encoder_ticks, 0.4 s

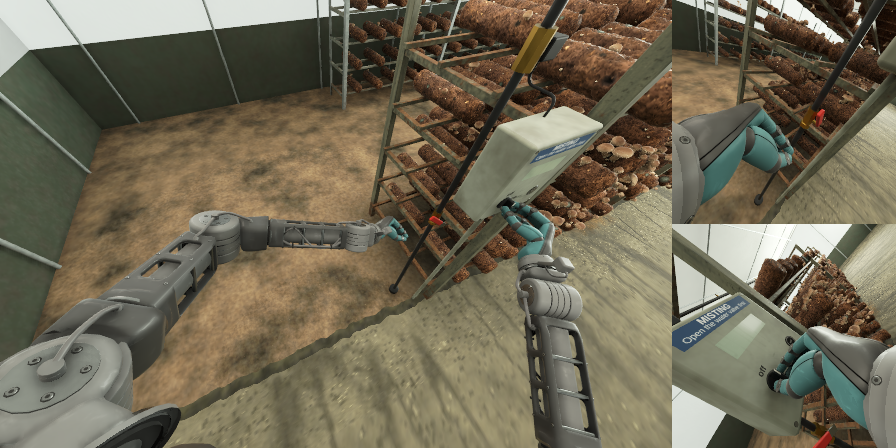R joints 41 17 -33 74 -149 13 -87, 773 -71 1055, 47 88 -1, 88 -47 0, 12, tips 15 36 125, 21 62 126, 4 63 126, -12 55 122. L joints 56 40 -80 83 14 -30 129, 690 125 839, 36 -69 -62, -86 -50 6, 0, tips 14 -41 123, 21 -51 126, 4 -49 125, -12 -51 122. Torso joints 332. Base. Camera 217 46 1488, 46 37 -81, 62 -78 0
2520,2244,1673,2894,352,2199,1056,12,15,36,125,21,62,126,4,63,126,-12,55,122,2683,2499,1137,2997,2211,1702,3519,0,14,-41,123,21,-51,126,4,-49,125,-12,-51,122,332,0,0,2048

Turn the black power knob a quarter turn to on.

2519,2244,1674,2895,352,2200,1056,3,15,43,123,21,59,125,4,61,125,-12,56,122,2684,2499,1136,2997,2214,1704,3518,0,14,-44,122,21,-48,125,4,-49,125,-12,-51,122,332,0,0,2048
